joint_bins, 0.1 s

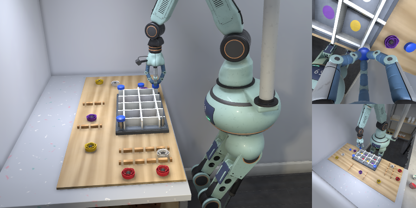R joints 24 16 133 6 26 66, 306 -144 94, -1 0 -100, -10 -100 0, 15, tips 0 -16 147, 13 8 146, -14 8 146. Torso joints 300. Base. Camera 453 1255 685, -9 -89 -45, -99 11 0

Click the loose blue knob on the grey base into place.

128 132 127 129 125 127 27 128 128 128 128 128 128 128 128 128 128 128 128 128
